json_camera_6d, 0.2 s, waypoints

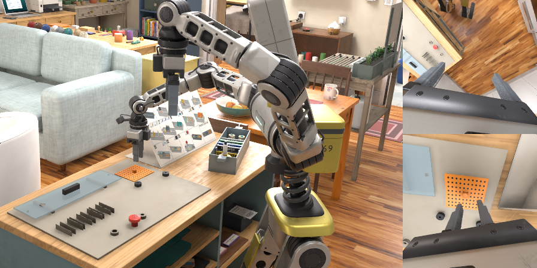R -244 87 1996, -5 94 35, 26 -33 91, 33. L -71 -75 1221, -5 93 35, 11 36 -93, 110. Base. Camera 878, 5 -93 -35
{"right": {"position": [-0.244, 0.087, 1.996], "rotation": [-0.964, -0.133, 0.232, 0.263, -0.327, 0.907], "gripper": 0.033}, "left": {"position": [-0.071, -0.075, 1.221], "rotation": [0.992, 0.006, 0.125, 0.115, 0.355, -0.928], "gripper": 0.110}, "base": [0.000, 0.000, 0.000]}

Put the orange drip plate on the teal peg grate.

{"right": {"position": [-0.256, 0.109, 1.998], "rotation": [-0.964, -0.139, 0.229, 0.262, -0.325, 0.908], "gripper": 0.033}, "left": {"position": [-0.071, -0.075, 1.221], "rotation": [0.992, 0.005, 0.125, 0.115, 0.355, -0.928], "gripper": 0.110}, "base": [0.000, 0.000, 0.000]}
